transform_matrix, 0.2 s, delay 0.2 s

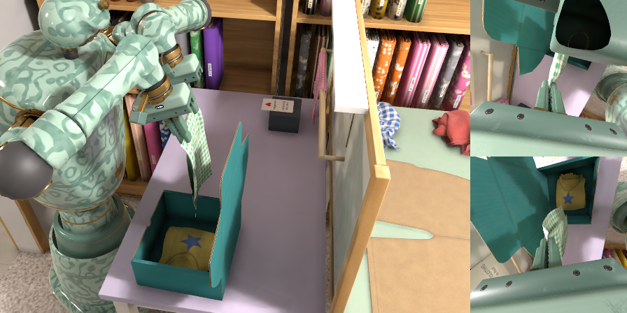R 436 -178 369, 34 9 -94, -94 -6 -34, 3. L 428 -76 373, 35 -5 -93, -94 -6 -35, 4. Base. Camera 663 -865 944, -12 74 -66, 99 16 0
right matrix: 0.084 -0.937 0.338 0.436 -0.995 -0.058 0.086 -0.178 -0.061 -0.344 -0.937 0.369; gripper: 0.003
left matrix: 0.038 -0.935 0.352 0.428 -0.997 -0.060 -0.054 -0.076 0.072 -0.349 -0.935 0.373; gripper: 0.004
base: 0.000 0.000 0.000

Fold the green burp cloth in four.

right matrix: 0.130 -0.940 0.315 0.440 -0.989 -0.103 0.101 -0.118 -0.063 -0.325 -0.944 0.369; gripper: 0.006
left matrix: 0.086 -0.940 0.330 0.427 -0.994 -0.103 -0.035 -0.017 0.067 -0.325 -0.943 0.374; gripper: 0.001
